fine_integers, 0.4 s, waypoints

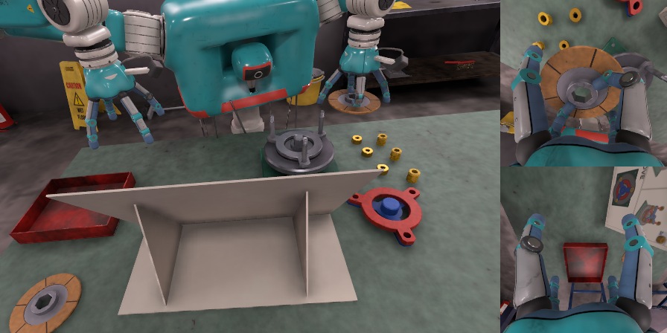R 326 -339 225, -1 0 -100, 47 -88 -1, 126, tips 0 -73 123, 72 0 123, 0 72 123, -72 0 123. L 368 161 175, 0 0 -100, 89 -45 0, 37, tips 0 25 111, 75 0 122, 0 -25 111, -76 0 122. Base. Camera 854 -246 490, -74 21 -64, 34 94 -9
32649,-33942,22468,-30435,-7549,194,12610,0,-7256,12322,7238,0,12328,0,7238,12328,-7237,0,12328,36810,16099,17495,26714,16497,-32,3658,0,2464,11117,7541,0,12189,0,-2534,11091,-7562,0,12203,0,0,0

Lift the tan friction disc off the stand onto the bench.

32636,-33940,22420,-30442,-7556,192,12610,0,-7253,12323,7235,0,12329,0,7235,12329,-7235,0,12329,39165,29600,11225,28396,13525,-101,2206,0,1700,10720,7529,0,12174,0,-1464,10569,-7636,0,12148,2,0,-2
